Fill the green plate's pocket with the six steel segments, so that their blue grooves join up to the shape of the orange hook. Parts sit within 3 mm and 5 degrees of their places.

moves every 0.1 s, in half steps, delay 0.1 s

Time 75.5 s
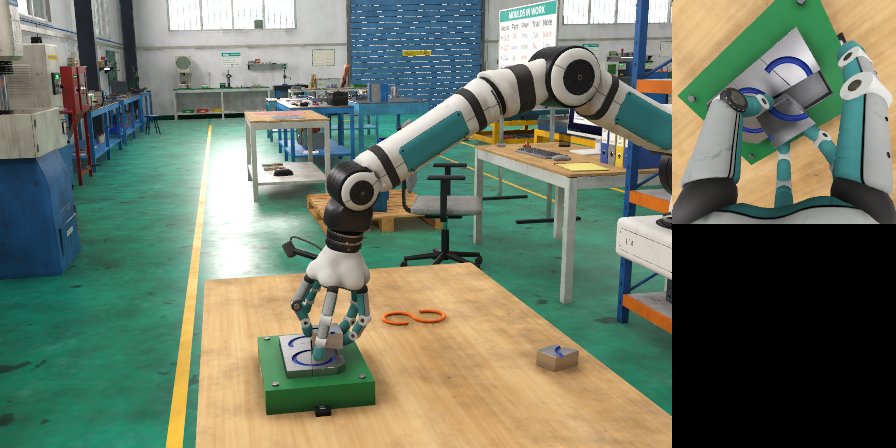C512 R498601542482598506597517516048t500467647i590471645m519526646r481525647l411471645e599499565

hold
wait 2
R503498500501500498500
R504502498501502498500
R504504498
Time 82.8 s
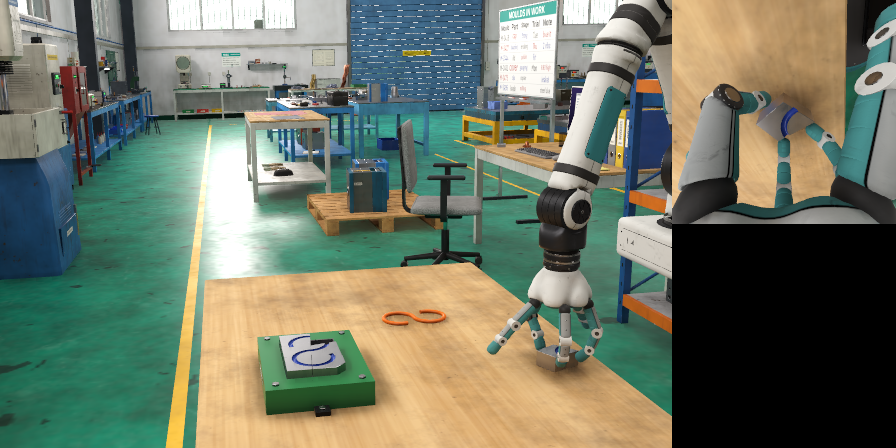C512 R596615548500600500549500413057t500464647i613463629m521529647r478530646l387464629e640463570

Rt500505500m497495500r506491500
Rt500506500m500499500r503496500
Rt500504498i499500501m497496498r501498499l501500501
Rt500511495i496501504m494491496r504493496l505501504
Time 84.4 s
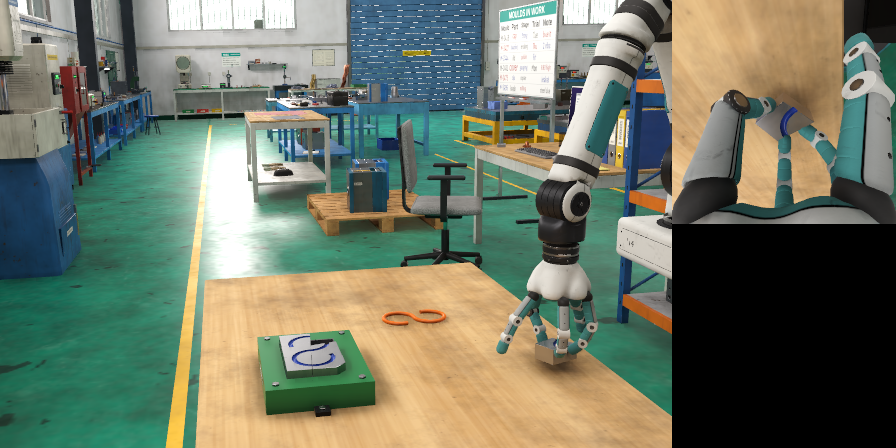C512 R594609548499600500545500411041t500471647i595469643m515524646r484524646l407470643e644461573

R437440506490536517500
R425448508485544524500i497501502r504487495
R423458509483548527500
R420462509480548528500
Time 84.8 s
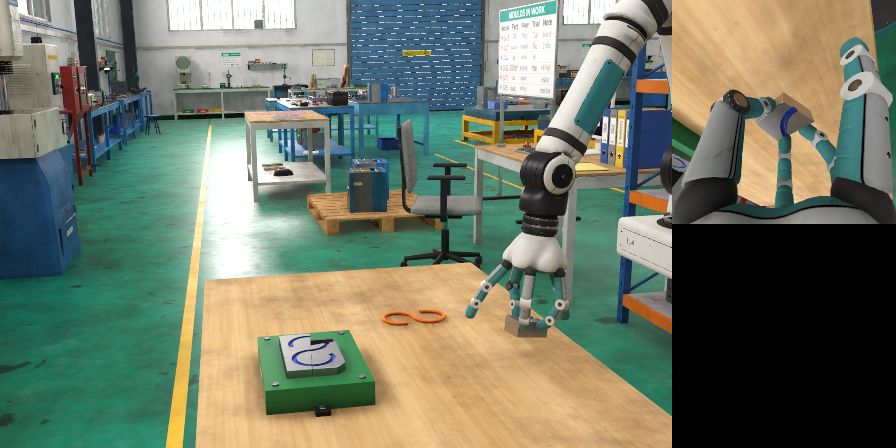C512 R578599549482598493515495401041t500471647i592470644m515523646r484524646l410470645e650458577

R414466510480550525500m497485494r503486495l501501500
R409470511479552519500i501500499r502486494
R404474511479554512500
R400474510479556505500
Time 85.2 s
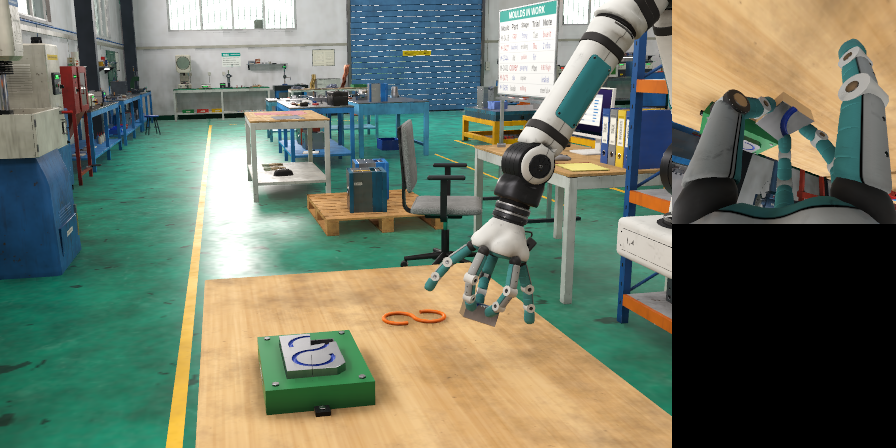C512 R558593551465593489478480405041t500470647i591470644m516523646r484523646l411471645e646460578

R397478510480556501500i499500500m498485494
R399482511480556501500i497501501r501487495
R399486511480556501500
R400490510478556499500
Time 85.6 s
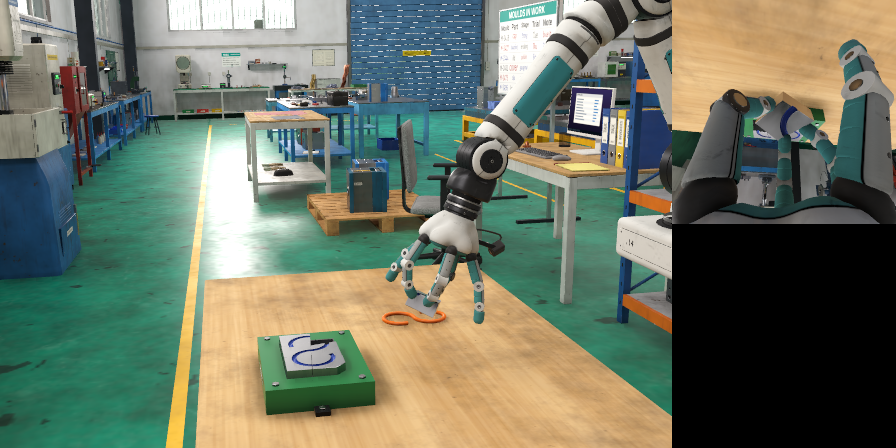C512 R535590553461592491441467426041t500470647i589471645m516522646r485523646l411471645e633465577

R403494509479554495500
R407496510484552488500
R414500510488546482500t500520490m498485494r500486495
R424504507493540475500
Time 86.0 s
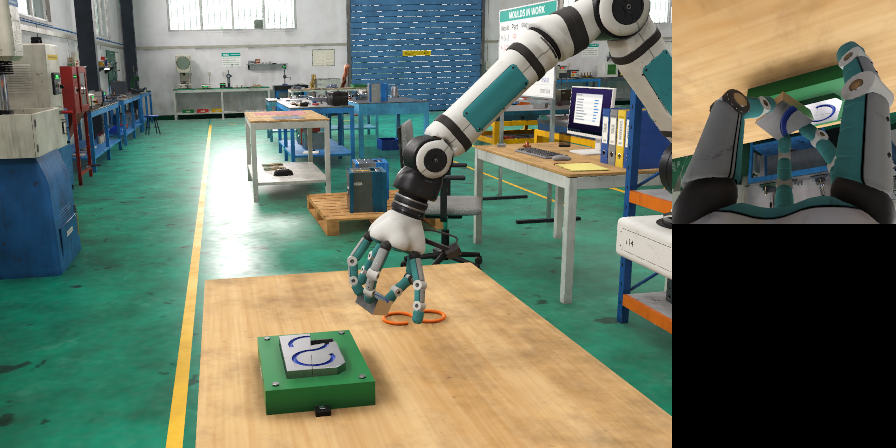C512 R514590554467594494415467459041t500470647i589471645m516522646r484523646l411471645e618475575

R435506505495536472500
R442508506497532473500
R451510507500526476500
R458512504502522477500
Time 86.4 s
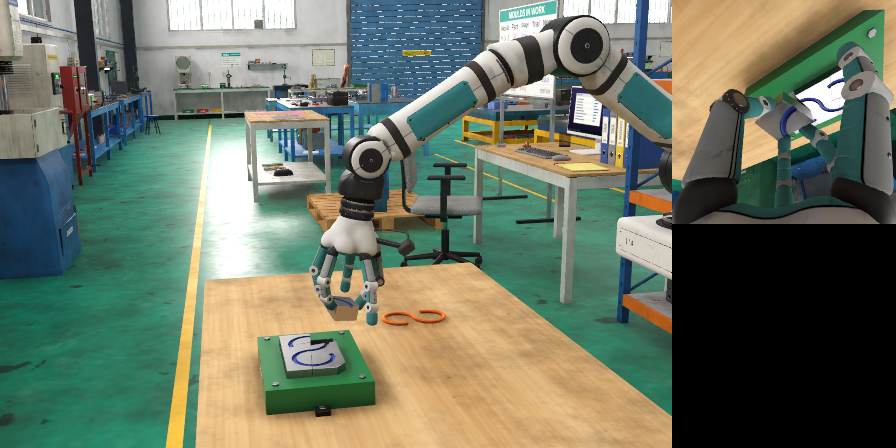C512 R501593555487599498403486482041t500470647i589471645m516522646r484523646l411471645e603491574

R466514503502520480500m500485494r499486495
R475516504502514484500
R485518504501510491500
R492518501501506496500
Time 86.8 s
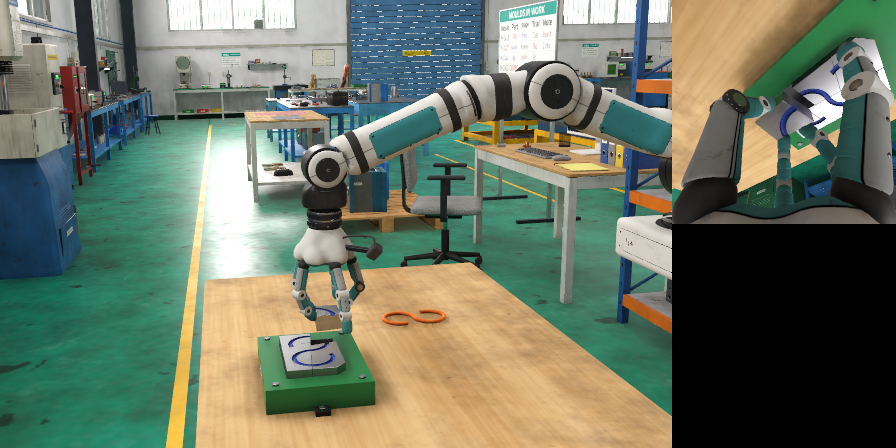C512 R496598556500600500400500494041t500470647i589471645m516522646r484522646l411471645e593508573

R497510500
hold
hold
hold
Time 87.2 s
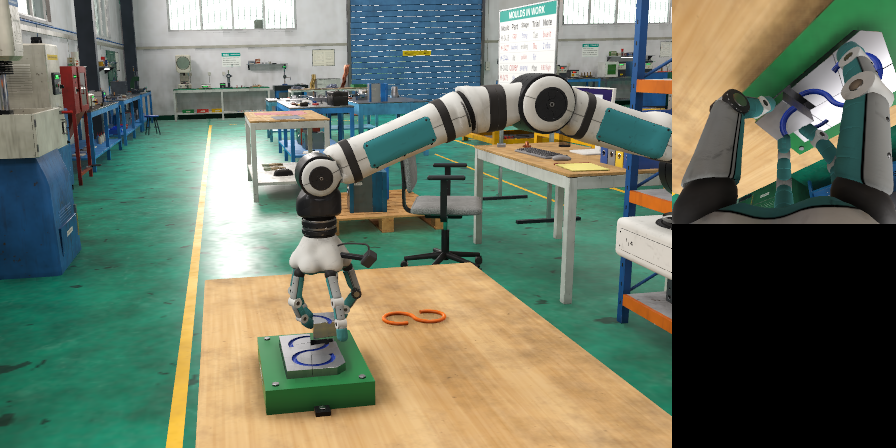C512 R495600556500600500400500495041t500470647i589471645m516522646r484522646l411471645e592510573

Rm501485495r498486496
hold
hold
hold
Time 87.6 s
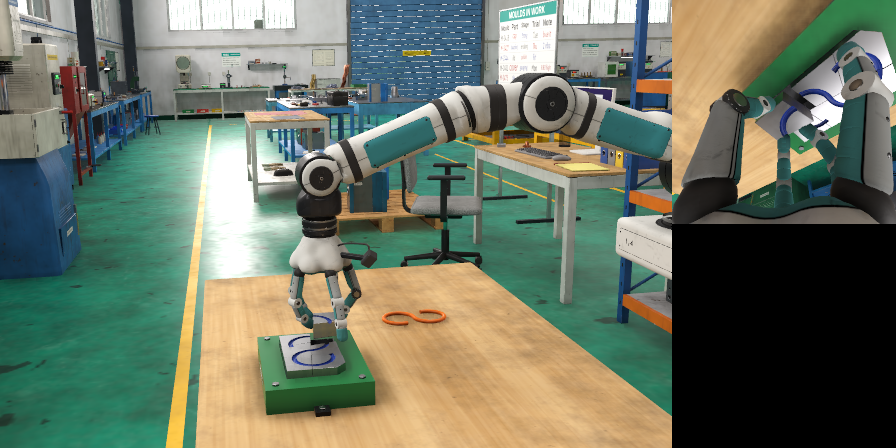C512 R495600556500600500400500495041t500470647i589471645m516522646r483522646l411471645e592510573

hold
R503494502
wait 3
R500496500500502500500t500521490m502485495r498486495
R500498497
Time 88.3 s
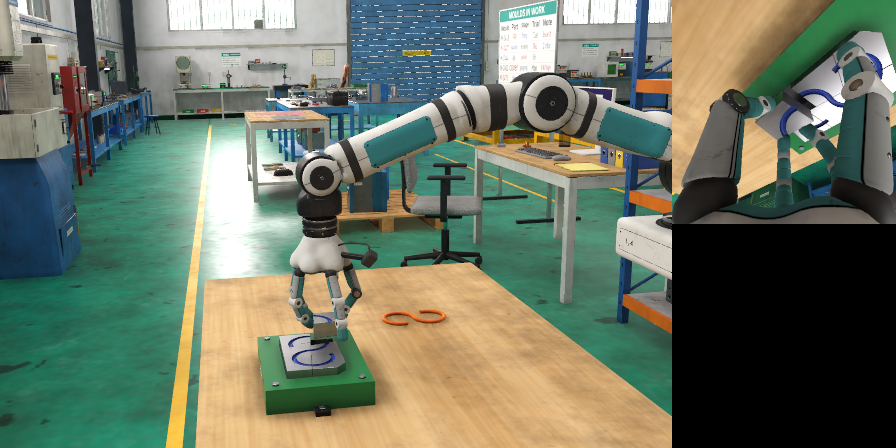C512 R495600556500600500400500495041t500470647i589471645m516522646r483522646l411471645e592510573

R499502494501502498500
R501504496
R501506498
R500504500
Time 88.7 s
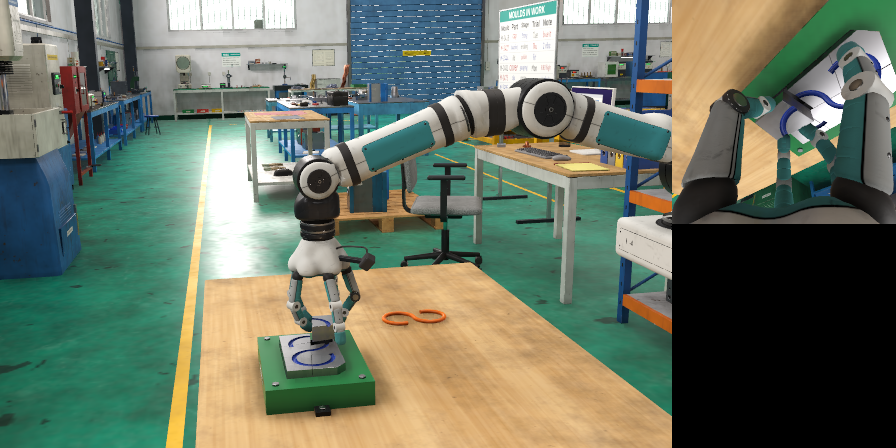C512 R495602554501600501400501496041t500470647i589471645m516522646r483522646l411471645e591513572

R498504499
R498502496m503485495r497486495
R498502496
R500504497
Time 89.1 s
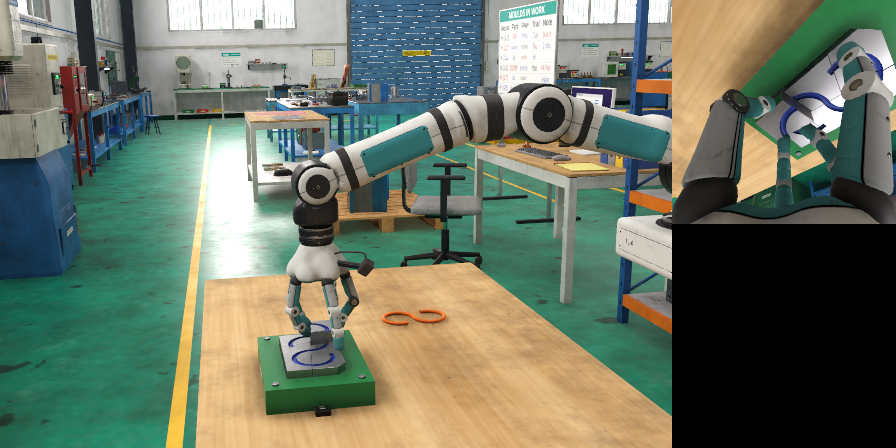C512 R494603554501600501400501496041t500470647i589471645m517522646r483522646l411471645e590515571

R500506500
R502506501
R502506501
R502502501
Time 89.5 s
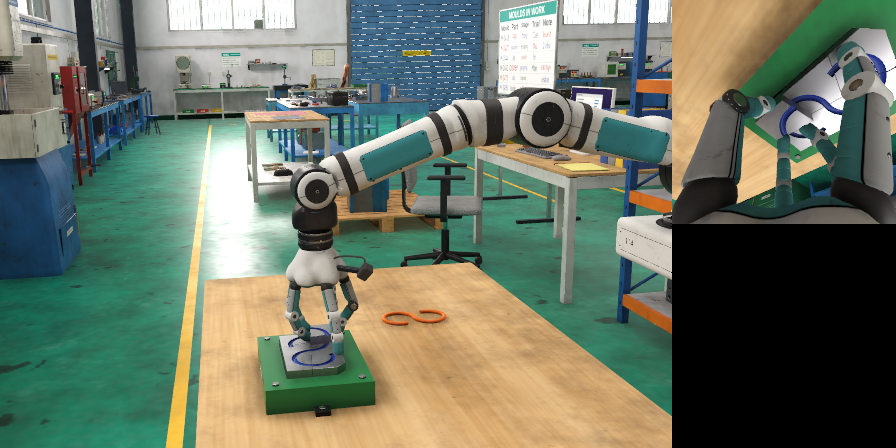C512 R494605554501600501400501496041t500470647i589471645m517522646r483522646l411471645e590516571

hold
hold
R502502501t500513494m501492498r499492498
R502500501t500502499m500499500r500499500
Rt500499500m500501500r500501500
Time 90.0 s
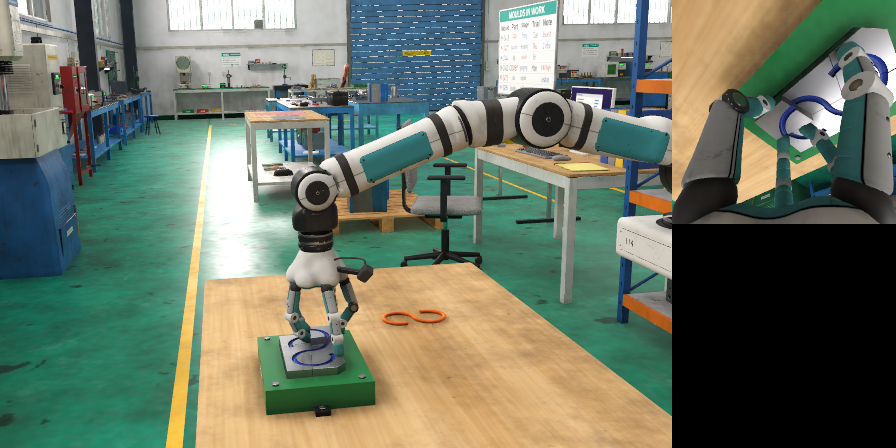C512 R494606554501600501400501496042t500468647i589471645m517522646r483522646l411471645e590517571

R503496502m501501500r499501500
R506488502m502502500r499501500
R509478501499500502500t500497500i509497495m503504500r498504500l491497495
R513476499497500508500t500494499i516495491m505507500r496507500l487495492
